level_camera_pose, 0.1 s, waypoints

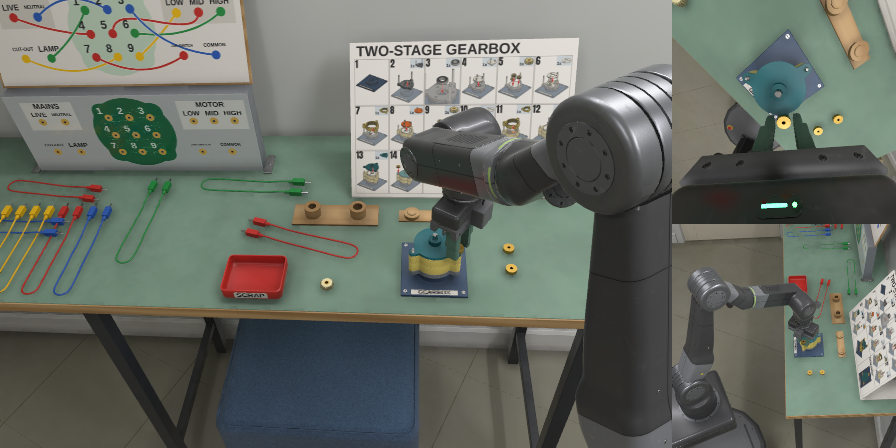R 144 771 687, 0 100 0, 62 0 79, 26. Base. Camera 861, -6 71 70, 100 8 0
R536693422500600500562500579026 B500500500

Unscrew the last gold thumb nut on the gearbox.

R536693422500600500563500578000 B501500500
